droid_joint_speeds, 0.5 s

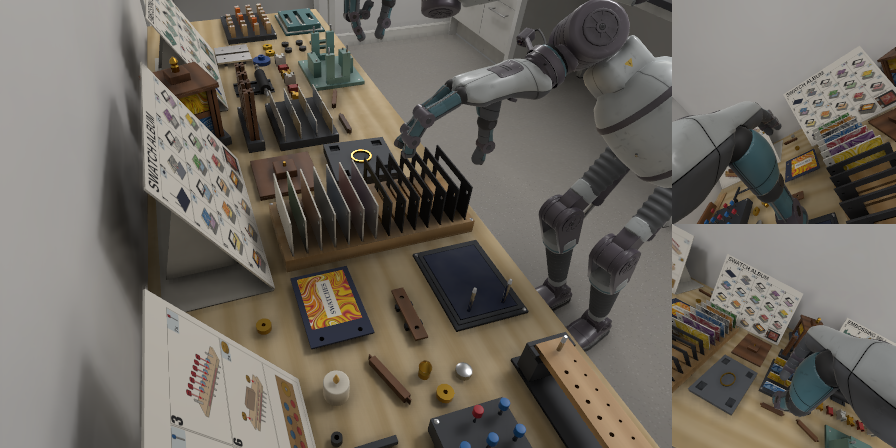R joints 75 55 -21 119 54 -97 48, 704 -329 259, 4 13 -99, 99 -17 2, 11, tips 22 33 153, 24 76 155, 8 54 93. L joints 80 33 -40 116 21 -84 45, 815 107 235, 40 -4 -92, -91 6 -40, 119, tips 21 20 148, 30 -138 149, 6 -138 150. Torso joints 409. Base. Camera 1245 590 650, -33 -66 -67, -89 45 -1

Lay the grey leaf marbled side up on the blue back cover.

[0.22, -0.43, -0.29, -0.35, -0.36, 0.03, 0.14, 0.99, 0.000, 0.008, 0.000, 0.001, -0.006, 0.000, 0.002, 0.000, 0.000, -0.23, 0.18, 0.04, 0.17, -0.27, 0.40, 0.09, 0.00, 0.000, -0.002, 0.001, 0.000, 0.002, 0.000, 0.000, 0.000, 0.000, 0.001, 0.000, 0.000, 0.000]
